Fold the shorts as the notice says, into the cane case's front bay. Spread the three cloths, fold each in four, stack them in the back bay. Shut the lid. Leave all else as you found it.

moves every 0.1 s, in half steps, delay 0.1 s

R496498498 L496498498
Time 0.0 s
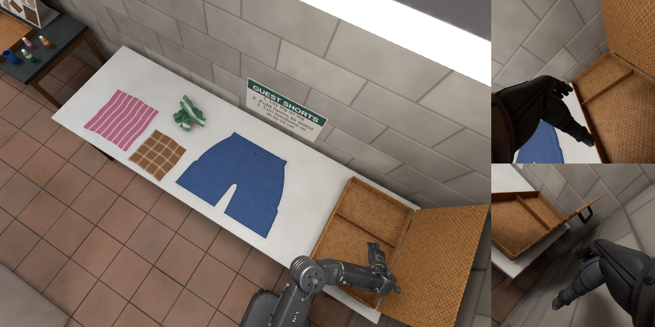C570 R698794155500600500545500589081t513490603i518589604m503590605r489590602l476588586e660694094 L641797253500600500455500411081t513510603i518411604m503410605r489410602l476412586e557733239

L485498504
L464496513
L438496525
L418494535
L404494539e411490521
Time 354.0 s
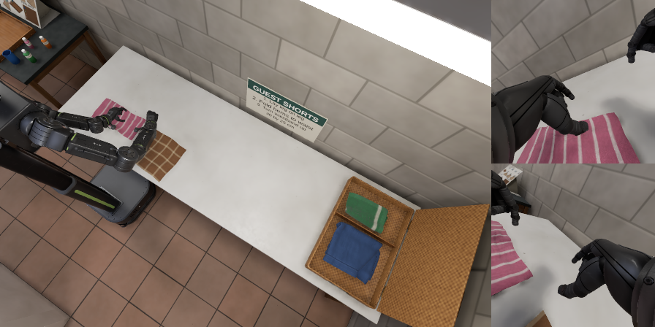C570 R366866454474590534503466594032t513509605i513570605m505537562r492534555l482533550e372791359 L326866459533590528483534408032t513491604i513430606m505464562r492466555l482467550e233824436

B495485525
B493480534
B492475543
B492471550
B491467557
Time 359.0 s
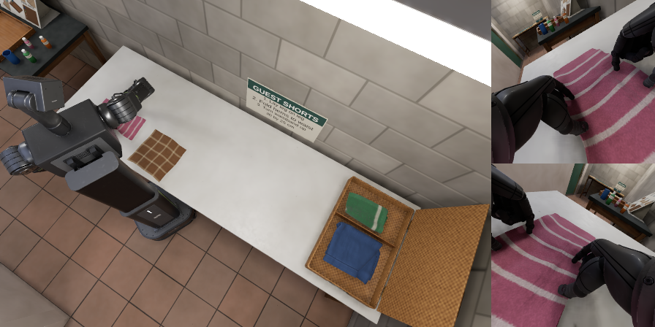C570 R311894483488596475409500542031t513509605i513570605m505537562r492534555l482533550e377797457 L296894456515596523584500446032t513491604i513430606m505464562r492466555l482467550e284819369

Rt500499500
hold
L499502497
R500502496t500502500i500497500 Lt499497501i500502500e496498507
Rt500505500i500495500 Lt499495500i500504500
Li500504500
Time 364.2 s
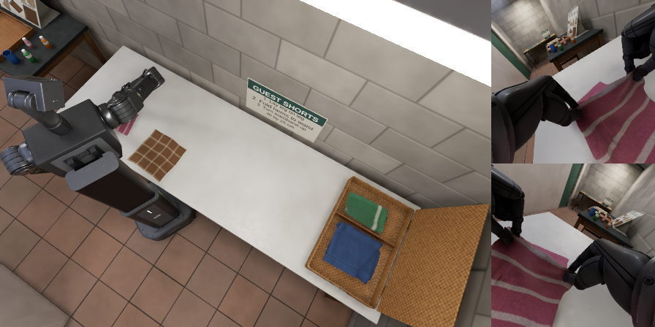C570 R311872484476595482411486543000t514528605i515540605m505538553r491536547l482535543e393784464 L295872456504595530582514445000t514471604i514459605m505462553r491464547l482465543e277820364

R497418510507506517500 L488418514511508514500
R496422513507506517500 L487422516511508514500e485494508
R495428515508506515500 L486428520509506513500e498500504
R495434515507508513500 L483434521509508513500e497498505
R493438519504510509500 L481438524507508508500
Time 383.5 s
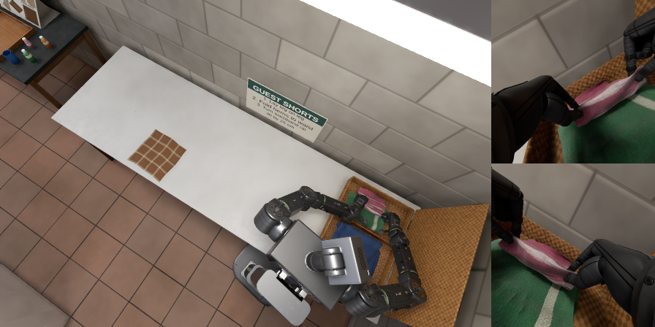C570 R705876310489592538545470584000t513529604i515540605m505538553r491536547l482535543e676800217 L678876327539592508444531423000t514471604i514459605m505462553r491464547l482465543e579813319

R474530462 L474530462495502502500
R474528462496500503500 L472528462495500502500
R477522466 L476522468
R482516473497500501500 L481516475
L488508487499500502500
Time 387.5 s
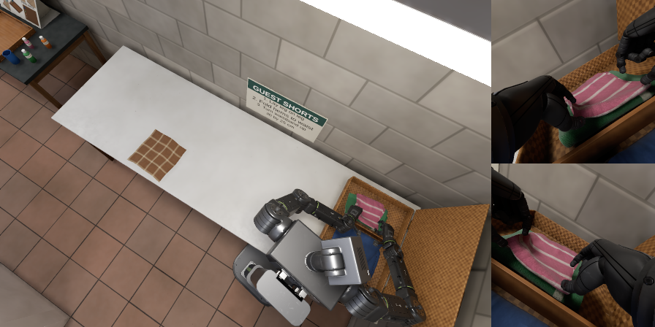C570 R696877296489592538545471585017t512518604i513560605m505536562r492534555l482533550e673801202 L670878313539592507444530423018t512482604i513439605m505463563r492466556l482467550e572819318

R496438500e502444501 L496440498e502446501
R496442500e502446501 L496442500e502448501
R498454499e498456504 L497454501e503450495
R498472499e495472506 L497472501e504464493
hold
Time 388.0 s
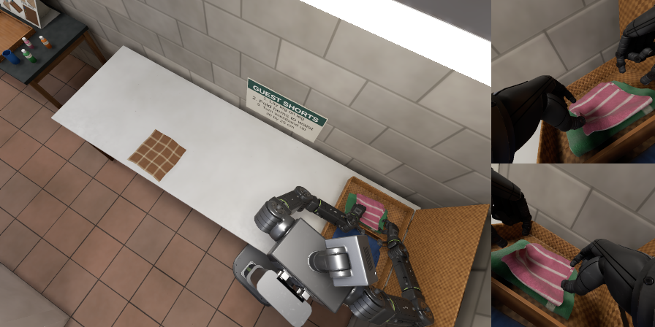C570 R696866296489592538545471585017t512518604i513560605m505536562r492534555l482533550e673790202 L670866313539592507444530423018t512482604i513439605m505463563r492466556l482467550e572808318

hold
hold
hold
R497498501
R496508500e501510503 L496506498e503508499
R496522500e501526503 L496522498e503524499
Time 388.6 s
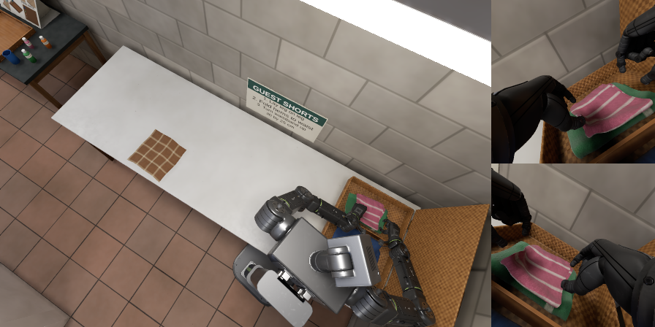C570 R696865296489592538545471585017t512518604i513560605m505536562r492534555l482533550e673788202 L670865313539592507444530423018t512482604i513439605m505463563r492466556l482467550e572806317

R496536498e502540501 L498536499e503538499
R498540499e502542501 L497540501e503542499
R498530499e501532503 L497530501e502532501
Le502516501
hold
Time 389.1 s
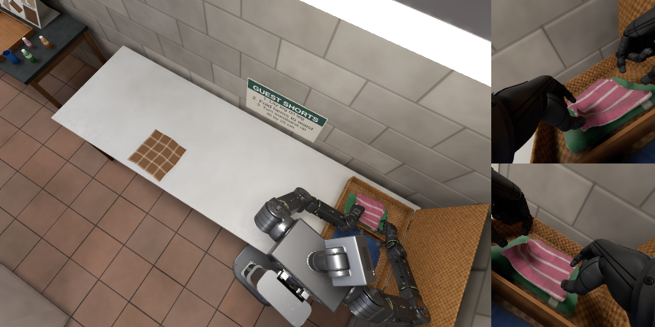C570 R696872296489592537545471585017t512518604i513560605m505536562r492534555l482533550e673795202 L670872313539592507444530423018t512482604i513439605m505463563r492466556l482467550e572813318

hold
hold
hold
L504500515496502503500t500497500i499502500
L509502531490504506500t500495500i499505500
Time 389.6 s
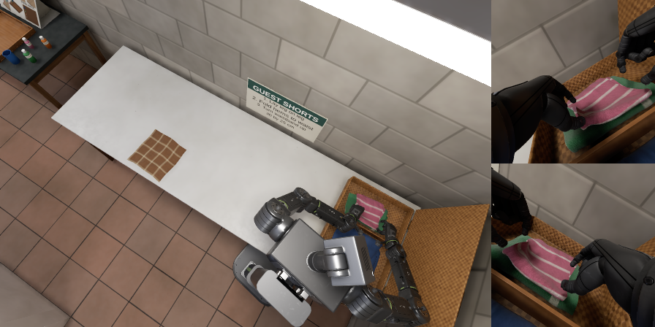C570 R696872296489592538545471585017t512518604i513560605m505536562r492534555l482533550e673796202 L669872313539592507444530423018t512482604i513439605m505463563r492466556l482467550e572813318

R497498501 L513506549484508510500t500497500i500503500
L515512555480510513500t501491498i502509498m500500499r500500499
L512516548479510514500t500498500i500502500m499500500r500500499
L508522533480508513500t501495499i501506499m500500499
L503532517t501490497i501511497m500500498r500500498l500500498
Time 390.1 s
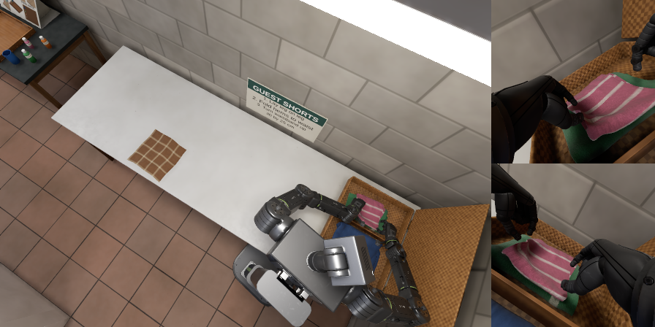C570 R696872296489592537545471585017t512518604i513560605m505536562r492534555l482533550e673796202 L673875321532595495438517423007t513474604i513447605m505464562r492466555l482467550e575810321

L499542506494502504500t500502500i500498500m500500501r500500501l500501501
L497550501t499505501i499494501m500500501r500500501
L496554500l500500501
L496544500
L496532500t500503501i500497501
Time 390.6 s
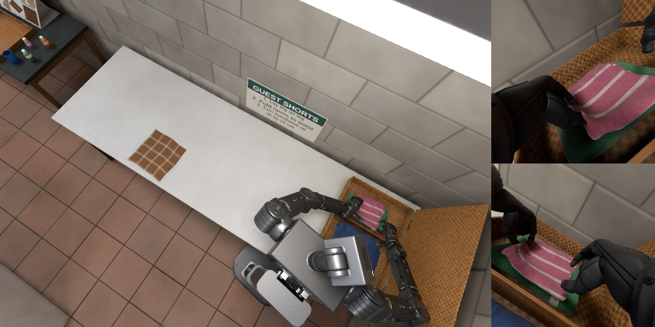C570 R696872296489592538545471585017t512518604i513560605m505536562r492534555l482533550e673796202 L673884323528595489436510424008t513475604i513446605m505464562r492466555l482467550e579809315

L497516501
L499506502t500504500i499497500
L498502504t500505500i499496500
L499500506
Lt500507500i500493500
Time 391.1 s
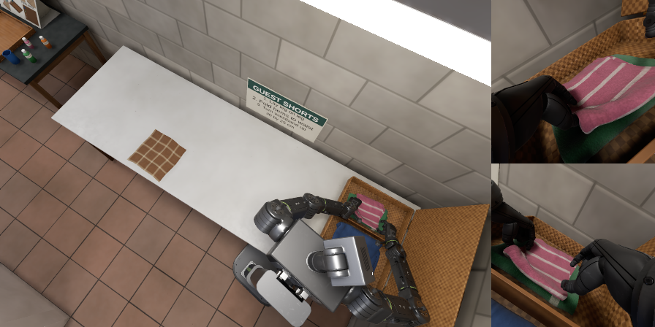C570 R696872296489592538545471585017t512518604i513560605m505536562r492534555l482533550e673796202 L673889324528595489436510424012t513478604i513444605m505464562r492466555l482467550e582809310

L499500506
L497500505t499509500i499491500
L497500505
Lt498507501i499494500
L495498502
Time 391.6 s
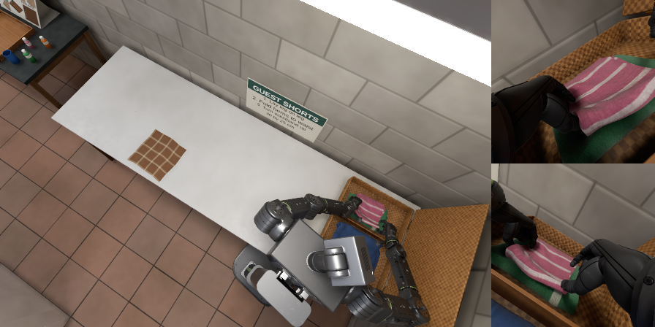C570 R696872296489592538545471585017t512518604i513560605m505536562r492534555l482533550e673796202 L674889325528595489436510424022t514484604i512435605m505464562r492466555l482467550e583808309

L496486500t499499500i501502500
L496470500t499496500i501505500m500500499r500500499
L496446500t499497500e470500561
L495424497t499502500i500499500m500499500r499500500e465494570
L491410491t500507500i500495500m500500501r500500501e464488572
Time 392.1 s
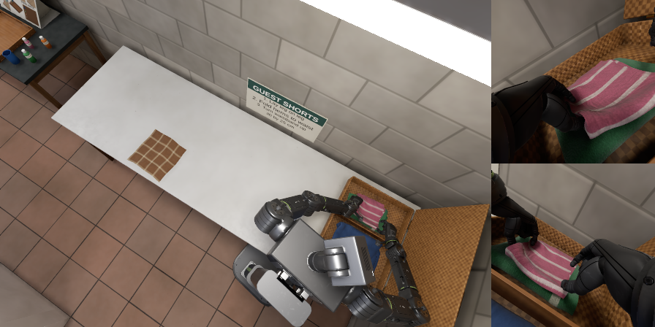C570 R696872296489592538545471585017t512518604i513560605m505536562r492534555l482533550e673796202 L674885325528595489436510424019t513482604i513438605m505464562r492466555l482467550e580809314

L486408484e467488562
L487432485e479490541
L491464491
hold
hold
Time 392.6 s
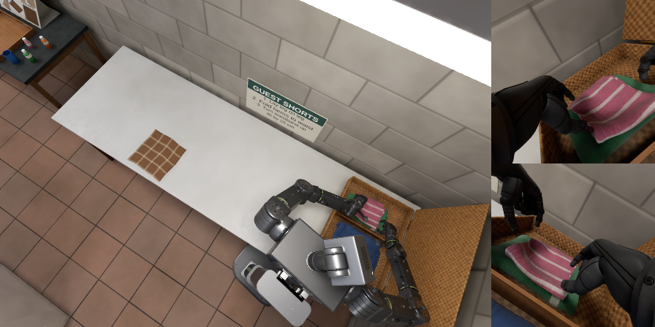C570 R696872296489592538545471585017t512518604i513560605m505536562r492534555l482533550e673796202 L673869323528595489436510424028t513489604i513433605m505463563r492466556l482467550e574807326

hold
L496496500
R496488500e499490502 L496488500e501488498
R496472498e499476502 L496472500e501474498
R498458499e498462504 L498460499e504458497
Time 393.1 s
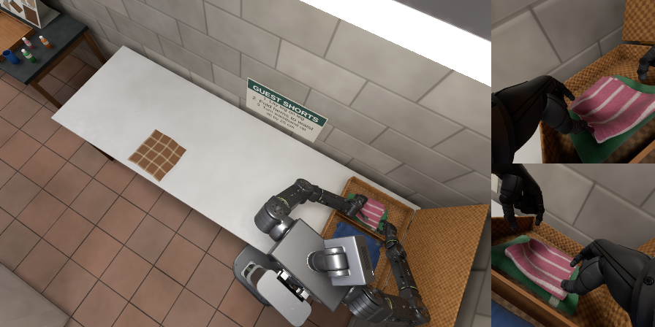C570 R696871296489592538545471585017t512518604i513560605m505536562r492534555l482533550e673795202 L673868323528595489436510424028t513489604i513433605m505463563r492466556l482467550e574806327

R498456499e500460504 L496458498e504456497
R498468499e500470504 L496468498e504466497
hold
hold
hold
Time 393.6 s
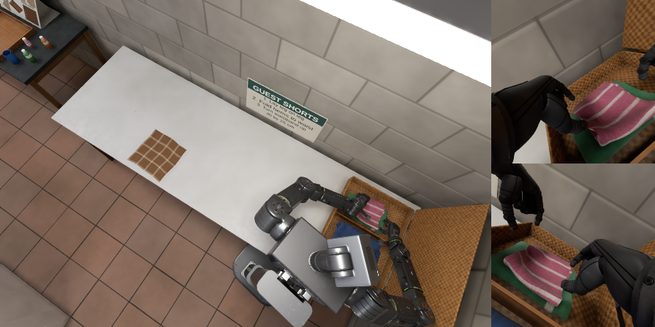C570 R696865296489592538545471585017t512518604i513560605m505536562r492534555l482533550e673788202 L672861323528595489436510424028t513489604i513433605m505463563r492466556l482467550e574799326

hold
B499502500
B498506501
B496512501
B495517502
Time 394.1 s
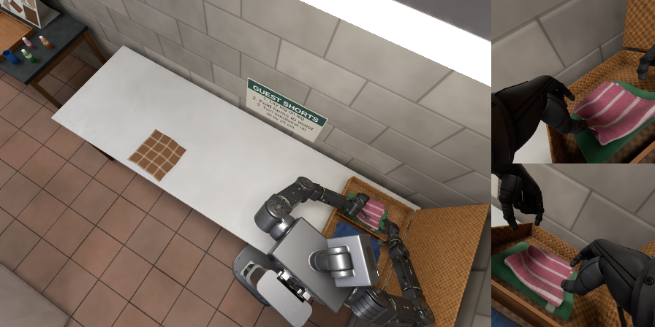C570 R695865296489592538545471585017t512518604i513560605m505536562r492534555l482533550e672788202 L671862323528595489436510424028t513489604i513433605m505463563r492466556l482467550e573799327

R492496503 B493521502
B491525503
B489530503
B488535504
B487539504
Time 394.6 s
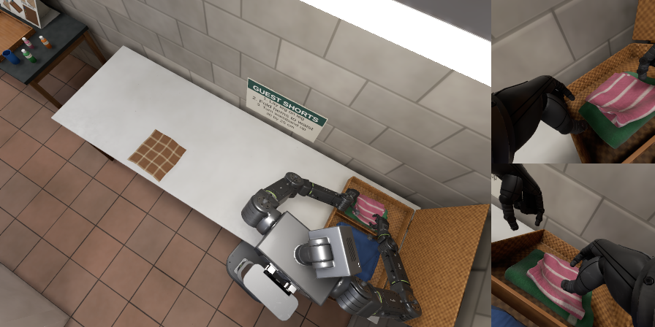C570 R681865303488592537544471585017t512518604i513560605m505536562r492534555l482533550e661788208 L658861330528595489437510423028t513489604i513433605m505463563r492466556l482467550e561799332

B486543505
B484546505
B483550505
B482553505
B481557506
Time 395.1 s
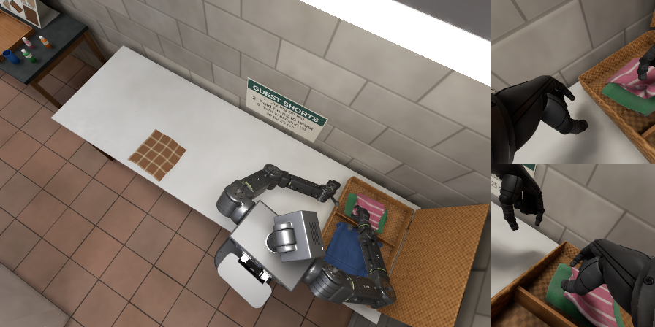C570 R657865316488592537542471586017t512518604i513560605m505536562r492534555l482533550e639788219 L632861342529595490438510422028t513489604i513433605m505463563r492466556l482467550e537799342

B479560507
B479563507
B478565507
B477567507
B476568507
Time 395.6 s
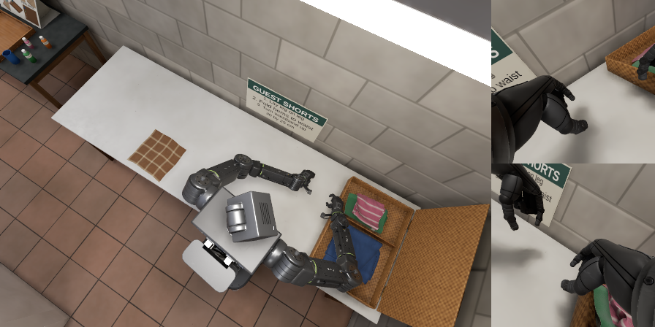C570 R623865331487592537540471587017t512518604i513560605m505536562r492534555l482533550e608788235 L598861357529595490440510420028t513489604i513433605m505463563r492466556l482467550e503799354

B476570507
B476571508
L497498501 B475573508
B475573508
B475573508
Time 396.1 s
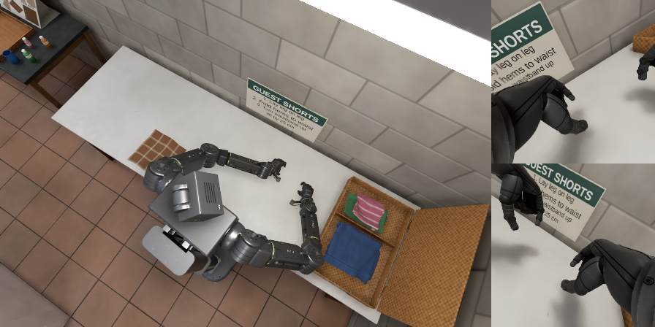C570 R584865348486592536538471588017t512518604i513560605m505536562r492534555l482533550e572788251 L558861373529595491442510419028t513489604i513433605m505463563r492466556l482467550e464799368

B475573508
B475573508
B475573508
B475571508
B476570507
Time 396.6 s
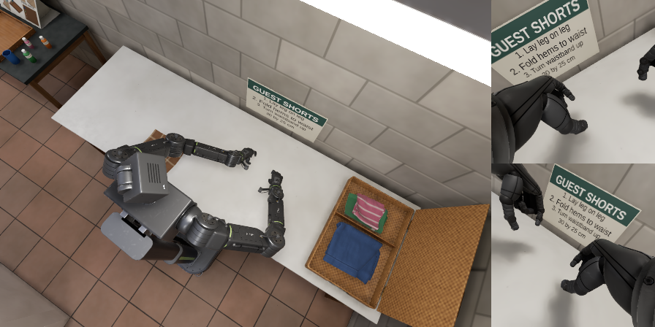C570 R543865365485592536535471589017t512518604i513560605m505536562r492534555l482533550e534788267 L517861389529595492445510417028t513489604i513433605m505463563r492466556l482467550e423799380

B477568507
B477567507
B478564507
B479562507
B480559506
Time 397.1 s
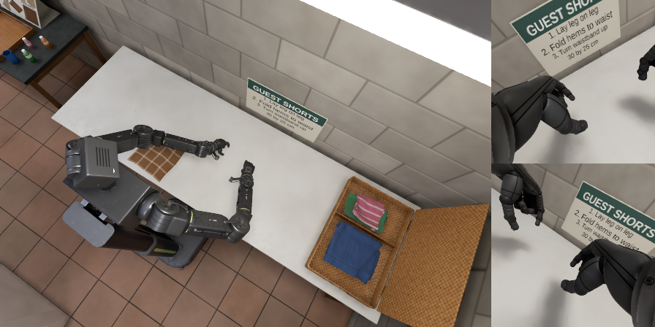C570 R505865379484592536533471590017t512518604i513560605m505536562r492534555l482533550e499788281 L478861402530595493447510416028t513489604i513433605m505463563r492466556l482467550e384799391

B481556506
B482553506
B483549505
B484545505
B486542504
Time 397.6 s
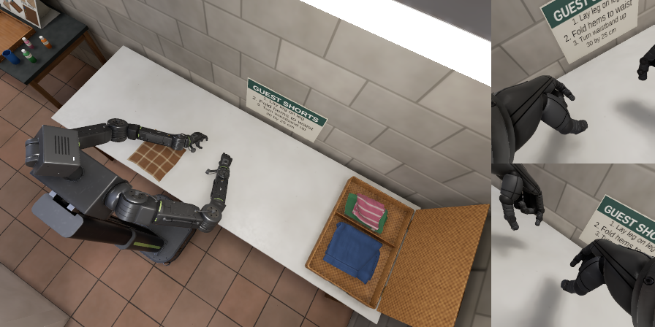C570 R475865389483592535531471591017t512518604i513560605m505536562r492534555l482533550e469788292 L447861412530595493449510415028t513489604i513433605m505463563r492466556l482467550e353799399

B487538504
B489533503
B490529503
B492525503
B493520502
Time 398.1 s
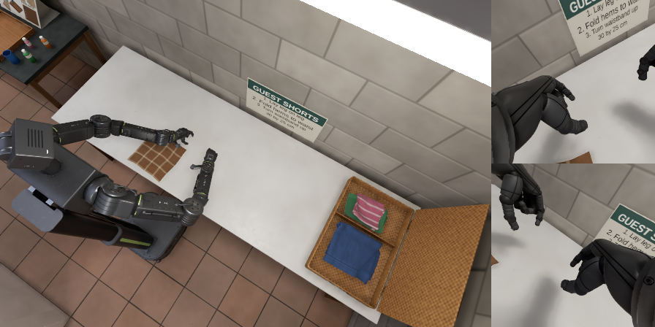C570 R455865395483592535530471591017t512518604i513560605m505536562r492534555l482533550e450788298 L428861418530595494450510414028t513489604i513433605m505463563r492466556l482467550e332799404

B495515502
B497511501
B498506501
hold
hold
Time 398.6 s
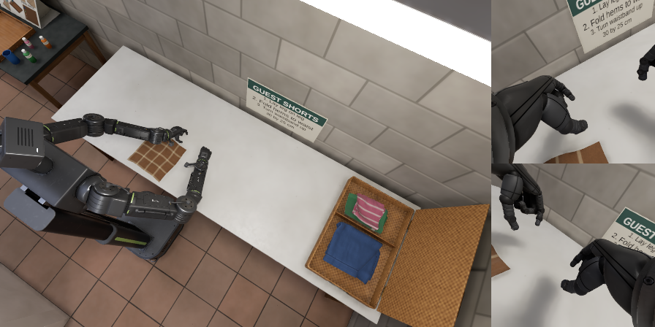C570 R448864398483592535529471591017t512518604i513560605m505536562r492534555l482533550e443788301 L420861421530595494450510414028t513489604i513433605m505463563r492466556l482467550e323799407

hold
hold
hold
hold
hold
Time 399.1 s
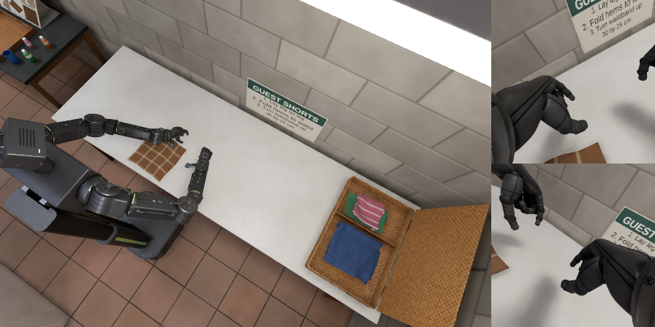C570 R449865397482592535529471591017t512518604i513560605m505536562r492534555l482533550e443788301 L421861420530595494450510414028t513489604i513433605m505463563r492466556l482467550e323799406

hold
hold
R482498496498502499500i500501500 L477500497502500501500
R465498494496504498500t501498500i500502500 L453500496503500504500
R443496489494508495500 L423500497504502504500
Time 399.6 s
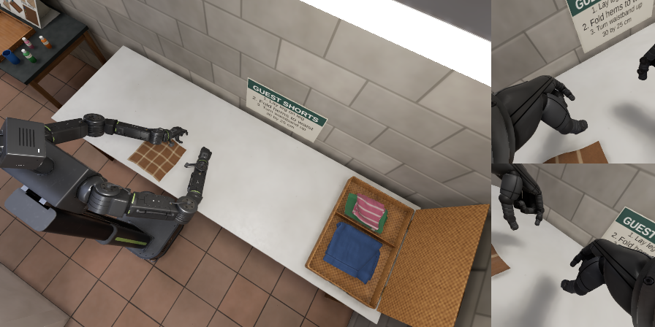C570 R448865397483592535530471591018t512518604i513561605m505536562r492534555l482533550e443788301 L419861420529595495450510414028t513489604i513433605m505464563r492466556l482467550e323799407

R430496488492510494500t500498500i500502500 L406500496505502507500
R425496485490510493500 L395502495505502507500e417508532
R422496486489510495500t500498500i500502500 L394502494505502507500e416502530
R422496486491510496500i500501500 L394502494505502507500e418500526
R422496486491510496500t500498500i500501500 L395504495507502508500e419498520
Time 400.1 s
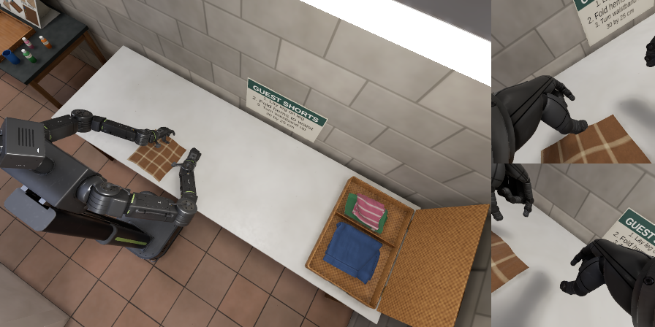C570 R433864394489595530535476590022t513516604i513563605m505536562r492534555l482533550e443788299 L399861419525597498449512415028t513489604i513433605m505464563r492466556l482467550e306801413

R422496486492510494500i500501500 L394504494507502508500e419498515
R420496485490510493500t500498500i500502500 L394504494507502508500e420494514
R422498486490510493500 L393502496504502509500
R422498486489510495500t500498500i500502500 L394502494504502509500
R423498484489510495500 L393502496505502507500
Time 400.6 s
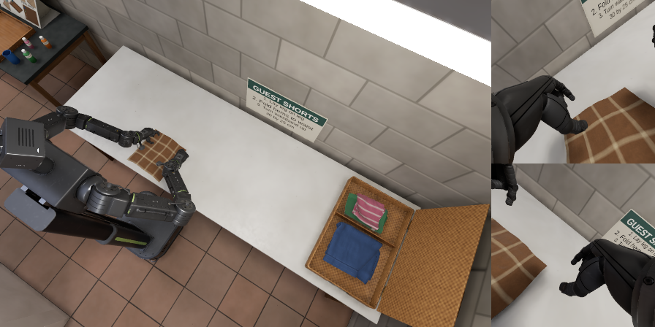C570 R417863391496597524541480589025t513513604i513565605m505536562r492534555l482533550e440792300 L377862419519598503447513416028t513489604i513433605m505464563r492466556l482467550e287800417

R420496485491510496500t500498500e479528519 L394504494507502508500
R422496486492510494500i500501500 L395504495507500508500
R424496487492510494500i500501500 L398504494507500508500e429476498
R436498488491510496500 L415504496504500506500
R451498491493508496500 L435502497502502505500
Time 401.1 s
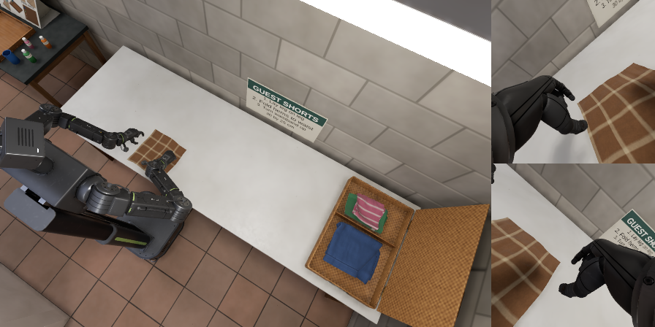C570 R401863388501599517548484587028t512511604i513567605m505536562r492534555l482533550e435799304 L354863418514599508445514417028t513489604i513433605m505464563r492466556l482467550e268797417

R471500495 L462502499
hold
L496500500502500501500
hold
hold
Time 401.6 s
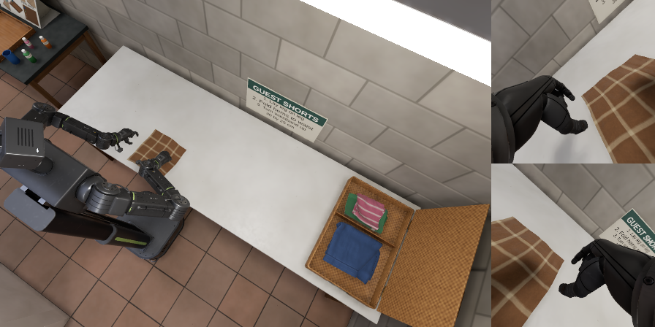C570 R397863387502599515550486586028t512511604i513567605m505536562r492534555l482533550e432802306 L348863418512599509444514418028t513489604i513433605m505464563r492466556l482467550e262794417

hold
hold
R497500501 L497502501
R497502501
hold
L497502501
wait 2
L498500499
R499506502 L499506502
R499518506497502501500 L501518507497500501500
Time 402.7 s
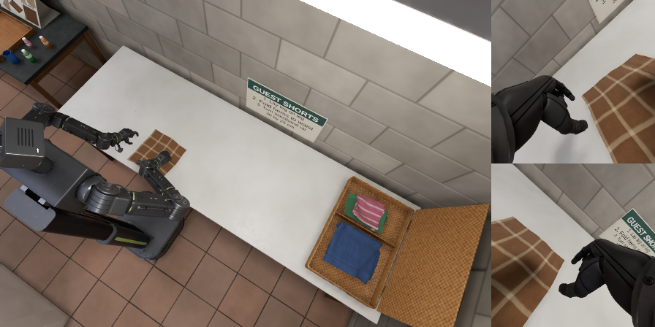C570 R396863387502599515550486586028t512511604i513567605m505536562r492534555l482533550e432802306 L348863418512599509444514418028t513489604i513433605m505463563r492466556l482467550e262794417

R500532509495504502500 L504532513496500504500
R499544511492506503500 L507544517493500505500
R501552512492506503500 L507552517493500505500
R501556512491506504500e482514522 L507556517493500505500
R499558511491506504500e481514524 L504558513493500505500
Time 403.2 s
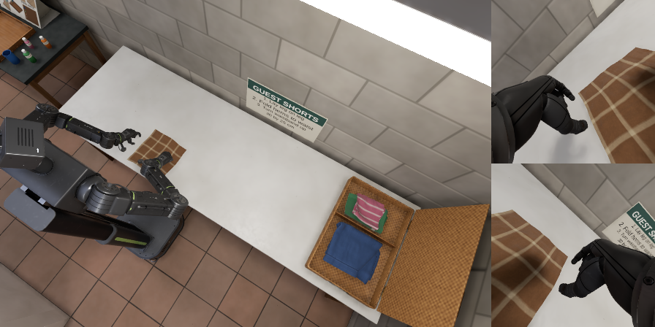C570 R397870389501599511552490585028t512511604i513567605m505536562r492534555l482533550e429805309 L349870420509599506444510418028t513489604i513433605m505464563r492466556l482467550e265796417

R500558509491508504500e481514524 L504558513492500507500
R503558508492506503500 L502560510493500505500
R501558507492504503500 L503560508495500506500e534518495
R500558504 L500560504496500504500e531518491
R501560503496500503500 L501558503496500503500e530520488
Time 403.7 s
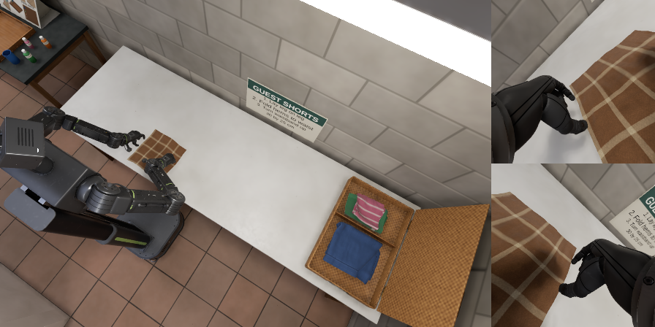C570 R397883391498600504556497583028t512511604i513567605m505536562r492534555l482533550e425808314 L350883423504600500444503417028t513489604i513433605m505464563r492466556l482467550e271800415

R499554502 L499554502e525520486
R498544499497500501500 L497544501
R496528498 L498528499
L498514499
hold
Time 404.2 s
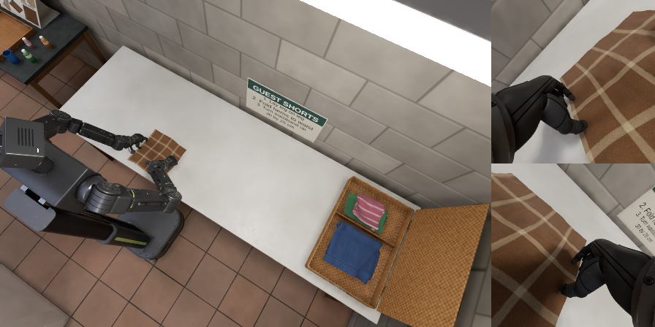C570 R398894391497600502556500583028t512511604i513567605m505536562r492534555l482533550e420811316 L351894423503600499444500417028t513489604i513433605m505464563r492466556l482467550e276804413

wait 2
R498504499 L497502501
L497504501
R498506499t500499501
Rt500503500i500498500 Lt500497500i500502500
Rt500505500i500495500 Lt500495500i500504500
Li500504500
L497504501500500500500t500495500i500504500
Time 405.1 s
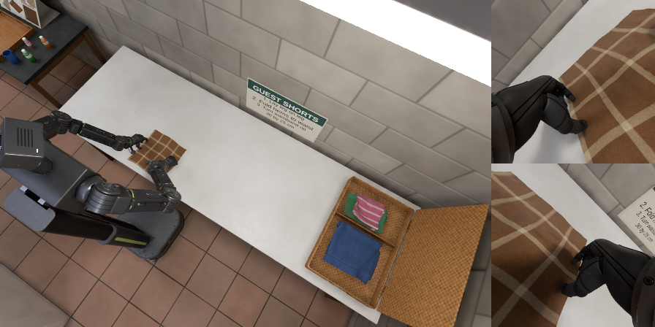C570 R398894391497600502556500583026t512513604i512566605m505536562r492534555l482533550e420811316 L351894423503600498444500417026t513488604i513435605m505464563r492466556l482467550e277804412

Rt500505500i500495500 Lt500495500i500504500
Li500504500
Ri500495500 Li500504500
Rt500505500i500495500 Lt500496500i500504500
R500506500 Lt500496500
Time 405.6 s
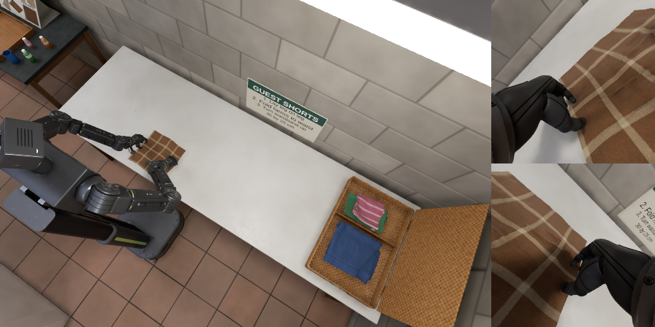C570 R398894391497600502556500583021t512515604i512562605m505536562r492534555l482533550e420811316 L350894423503600498444500417020t513484604i513440605m505464563r492466556l482467550e277804412

Rt500505500i500495500 Lt500496500i500504500
Rt501505500i501495500 Lt500496500i500504500
Rt501505500i501495500 Lt500496500
Rt500505500i500495500 Lt500496500i500504500
Rt500506500i500495500 Lt500495500i500504500
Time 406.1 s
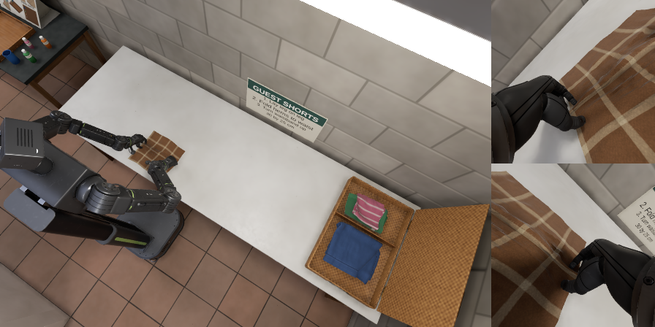C570 R398894391497600502556500583015t512518605i513556605m505536562r492534555l482533550e420811316 L350894423503600498444500417014t513481604i513445605m505464563r492466556l482467550e277804413

Rt500506500i500495500 Li500504500
Rt501507500i501495500 Lt500495500i500504500
Rt501507500i501494500 Lt499495500i500504500
Rt501507499i501494500 Lt499495500i500504500
Rt500503499i500494500 Lt500495500i501505500
